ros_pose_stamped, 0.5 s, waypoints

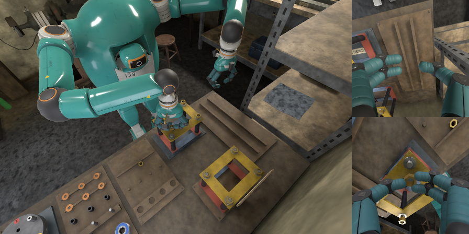R 484 -59 152, 0 1 -100, -70 -71 0, 11, tips 0 -16 129, 12 15 131, -12 9 130. L 454 241 176, 1 -1 -100, 26 97 0, 27, tips 0 23 129, 12 -22 130, -12 -22 130. Base. Camera 794 -251 705, -49 34 -80, 62 79 -5
right_pose: {position: {x: 0.4838, y: -0.0591, z: 0.1516}, orientation: {x: -0.925, y: 0.379, z: 0.001, w: 0.003}}
right_gripper: {position: 0.0105}
right_thumb: {thumb_x: 0.0000, thumb_y: -0.0159, thumb_z: 0.1291}
right_index: {index_x: 0.0115, index_y: 0.0146, index_z: 0.1306}
right_middle: {middle_x: -0.0115, middle_y: 0.0089, middle_z: 0.1299}
left_pose: {position: {x: 0.4544, y: 0.2412, z: 0.1764}, orientation: {x: 0.130, y: 0.991, z: -0.002, w: 0.006}}
left_gripper: {position: 0.0273}
left_thumb: {thumb_x: 0.0000, thumb_y: 0.0225, thumb_z: 0.1294}
left_index: {index_x: 0.0115, index_y: -0.0218, index_z: 0.1304}
left_middle: {middle_x: -0.0115, middle_y: -0.0218, middle_z: 0.1304}
base: {forward: 0.0000, left: 0.0000, turn_left: 0.000}

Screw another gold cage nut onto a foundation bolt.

right_pose: {position: {x: 0.4970, y: -0.0713, z: 0.1433}, orientation: {x: -0.925, y: 0.380, z: 0.001, w: 0.002}}
right_gripper: {position: 0.0000}
right_thumb: {thumb_x: 0.0000, thumb_y: -0.0126, thumb_z: 0.1273}
right_index: {index_x: 0.0115, index_y: 0.0103, index_z: 0.1287}
right_middle: {middle_x: -0.0115, middle_y: 0.0069, middle_z: 0.1293}
left_pose: {position: {x: 0.4544, y: 0.2412, z: 0.1762}, orientation: {x: 0.131, y: 0.991, z: -0.002, w: 0.006}}
left_thumb: {thumb_x: 0.0000, thumb_y: 0.0227, thumb_z: 0.1302}
left_index: {index_x: 0.0115, index_y: -0.0220, index_z: 0.1304}
left_middle: {middle_x: -0.0115, middle_y: -0.0217, middle_z: 0.1308}
